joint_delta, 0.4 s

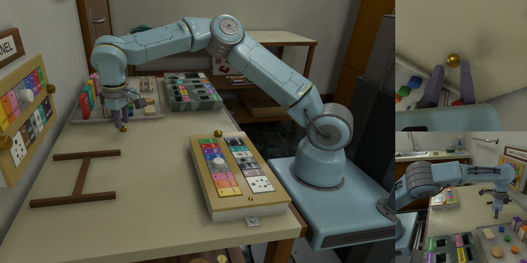R joints -141 -54 -119 70 -75 96 19, 663 -116 31, 0 0 -100, 50 87 0, 28. Torso joints 321. Camera 576 600 388, -17 -86 -48, -98 19 2

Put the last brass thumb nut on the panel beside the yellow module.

R507491502518498477519500
